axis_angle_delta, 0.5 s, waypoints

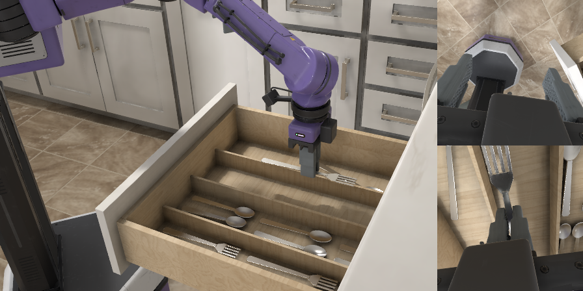R 550 -500 81, 0 0 -100, -70 -71 0, 8. L 510 -62 233, 0 0 -100, 0 -100 0, 94. Camera 211 -1271 728, 17 80 -57, 96 -26 -8

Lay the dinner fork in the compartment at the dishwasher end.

right position: -1.7 10.8 -0.7; rotation: 0.11 0.99 0.09 0.3; gripper: 0.0
left position: 0.0 0.1 0.0; rotation: -0.85 -0.53 -0.04 0.1
